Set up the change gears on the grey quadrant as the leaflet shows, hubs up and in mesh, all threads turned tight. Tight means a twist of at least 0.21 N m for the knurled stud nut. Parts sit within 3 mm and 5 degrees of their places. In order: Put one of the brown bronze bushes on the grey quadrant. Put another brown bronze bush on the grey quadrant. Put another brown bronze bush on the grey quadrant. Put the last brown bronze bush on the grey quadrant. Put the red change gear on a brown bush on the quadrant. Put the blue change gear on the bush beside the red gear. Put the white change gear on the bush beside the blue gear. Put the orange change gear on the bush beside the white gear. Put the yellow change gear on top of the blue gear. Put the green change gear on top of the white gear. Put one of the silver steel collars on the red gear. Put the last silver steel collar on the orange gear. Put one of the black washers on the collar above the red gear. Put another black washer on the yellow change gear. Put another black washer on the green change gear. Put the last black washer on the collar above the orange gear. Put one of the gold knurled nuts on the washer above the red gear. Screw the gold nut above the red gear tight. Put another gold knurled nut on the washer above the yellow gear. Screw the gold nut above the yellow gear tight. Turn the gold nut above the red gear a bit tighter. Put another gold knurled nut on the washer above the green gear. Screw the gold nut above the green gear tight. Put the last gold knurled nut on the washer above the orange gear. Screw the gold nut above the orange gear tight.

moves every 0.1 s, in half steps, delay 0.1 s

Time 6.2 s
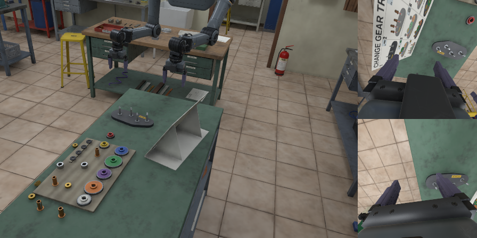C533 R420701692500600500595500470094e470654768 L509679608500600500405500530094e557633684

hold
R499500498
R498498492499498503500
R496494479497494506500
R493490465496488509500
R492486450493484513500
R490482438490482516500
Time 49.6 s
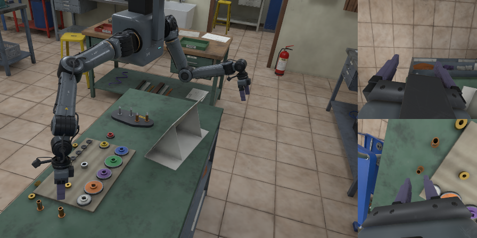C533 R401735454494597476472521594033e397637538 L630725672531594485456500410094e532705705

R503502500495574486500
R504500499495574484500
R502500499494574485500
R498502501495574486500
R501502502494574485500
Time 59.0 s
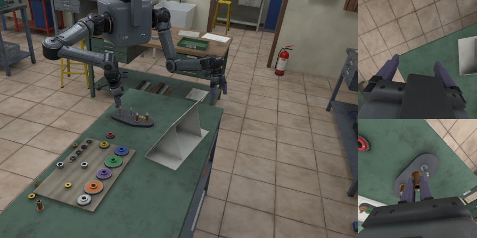C533 R431731636513598517448492585016e353645616 L587725670522594474423500436094e510705740

R556502527498468487500
R539506520498476492500
R527510513499482495500
R517512507
R507510504501496498500
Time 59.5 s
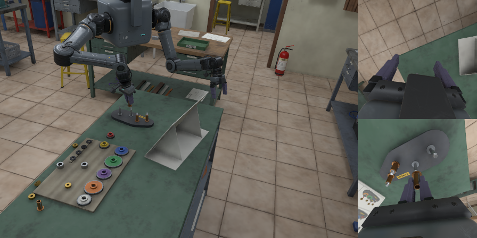C533 R446732643516597520424499565016e366650612 L587725670522594474423500436094e510705740

R502506501
hold
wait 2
R500500500
R500504500
R500508500
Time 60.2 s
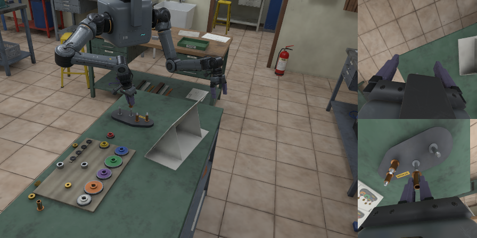C533 R447734644517596521423500563016e366651612 L587725670522594474423500436094e510705740

R500510500
R500510500
R499510502
R499510502
R500510500
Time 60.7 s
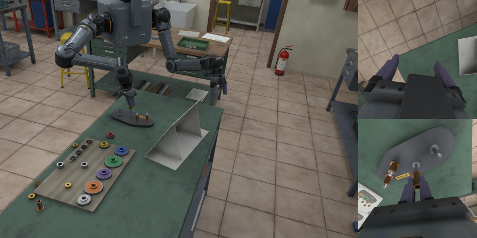C533 R447737644517596521423500563016e367653612 L587725670522594474423500436094e510705740

R500510500
R500512500
R500512500
R500512500
R498510499
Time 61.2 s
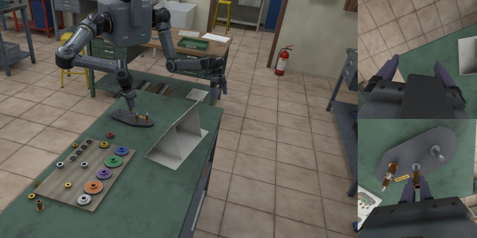C533 R447740644517596521423500563016e367654613 L587725670522594474423500436094e510705740

R498510499
R498512499
R498512499
R498510499e505498499
R498510499
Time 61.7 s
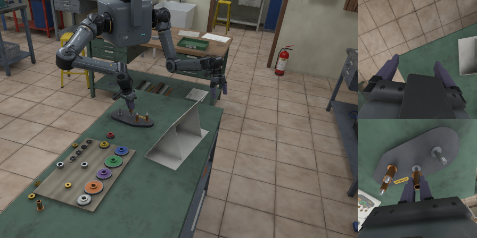C533 R447743644517596521423500563016e367655613 L587725670522594474423500436094e510705740

R498510499
R498512499
R498512499
R498510499
R498510499
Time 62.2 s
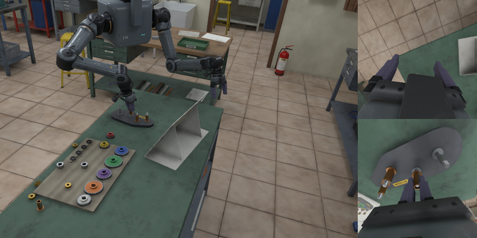C533 R447746644517596521423500563016e368656613 L587725670522594474423500436094e510705740

R498512499
R498512499
R498510499
R498510499
R498508499
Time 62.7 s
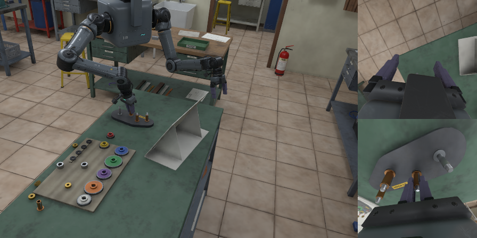C533 R447749644517596521423500563016e368657613 L587725670522594474423500436094e510705740

R498504499
hold
hold
R500500500
hold
hold
hold
R500500500500500500512
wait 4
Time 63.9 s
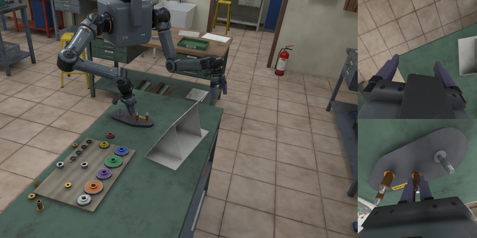C533 R447750644517596521423500563020e368658613 L587725670522594474423500436094e510705740

hold
R500494500
R499474497
R494450494498500499505
R473430487497498501500
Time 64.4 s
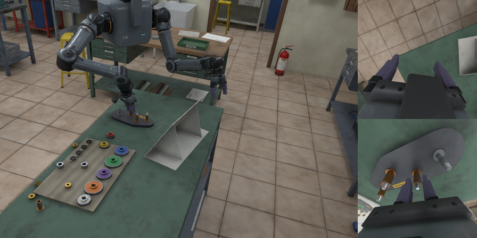C533 R447746644517596520423500563028e368657613 L587725670522594474423500436094e510705740

R443430474496496502500
R410458460492494502500
R386488450490492506500
R379500446490492506500
R378502444489492503500
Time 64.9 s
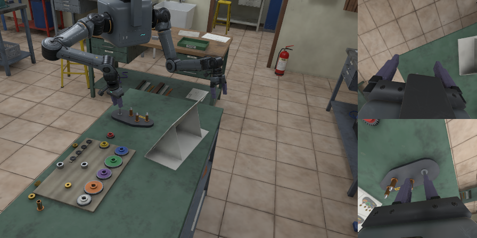C533 R425734634514598514420502559033e349646618 L587725670522594474423500436094e510705740

R378500444488492505500
R379500446490492506500
R380500445490492506500
R378502444488492505500
R377500445488492505500e451464562
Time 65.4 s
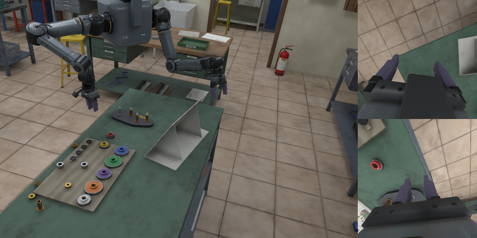C533 R391735618509599505415505552033e325633634 L587725670522594474423500436094e510705740

R379500446490492506500
R380500445490492506500
R379500446490492506500
R380500445487492506500
R380500445489492507500e483484534
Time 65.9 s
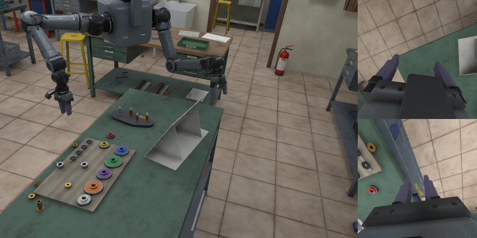C533 R358735603504600495411506545033e315623650 L587725670522594474423500436094e510705740

R380500445490492506500
R380500445490492506500
R379500446489492507500
R380498445489492507500
R380498445489492507500e502510492
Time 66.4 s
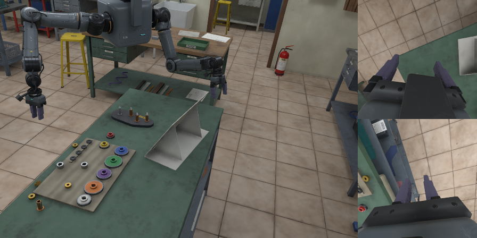C533 R324735587499599486407504537033e313619655 L587725670522594474423500436094e510705740

R381498446489492507500
R387498449490494506500
R398500453492494507500
R417500459493494508500
R438500471494496506500
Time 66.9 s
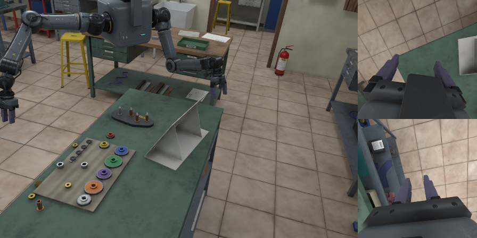C533 R293734573494597477405501530033e315623650 L587725670522594474423500436094e510705740

R456500480496498502500
R468500484497498501500
R479500488
R488502493499500502500
R494502499
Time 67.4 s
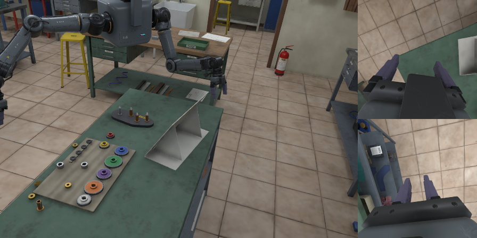C533 R283734568493596474404501528033e318626645 L587725670522594474423500436094e510705740

R497500501499500502500
hold
hold
B501499501
B506495507
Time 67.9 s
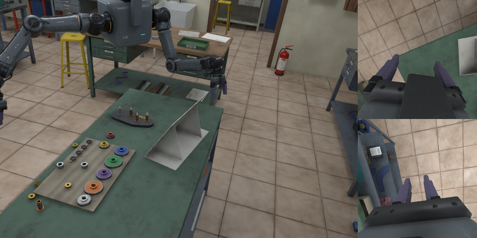C533 R282734568492596474404500528033e318627645 L587725670522594474423500436094e510705740

B514487518
B524479530
B533472540
B540467547
B544463553
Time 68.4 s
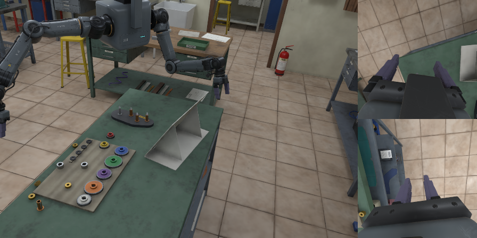C533 R301734538495596473402500518033e326626622 L593725671525594476430500428094e510705734

B547461557
B547461557
B545462555
B542465551
B536470544
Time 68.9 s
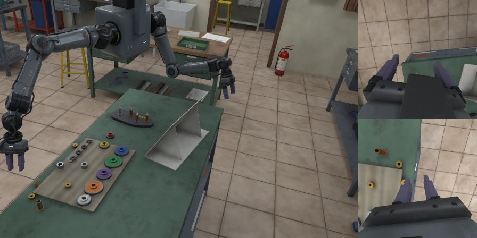C533 R349734482501596473400500497033e355627570 L606725674529594482447500415094e511705718

B528477534
B519484523
B509492512
hold
hold
